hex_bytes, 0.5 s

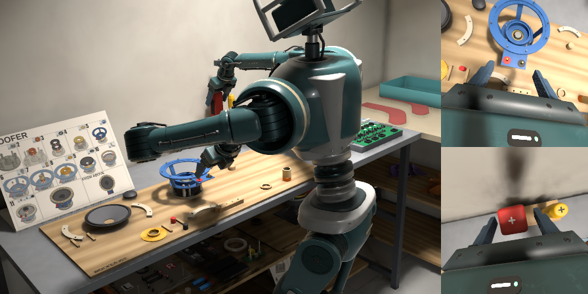R -51 588 2091, -32 87 38, 77 0 64, 77. L -69 640 1483, -40 76 51, 78 -1 63, 82. Base. Camera 776, -2 36 93, 100 6 0

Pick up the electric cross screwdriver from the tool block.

8028068F78008008004BB800800800800800800410800800800
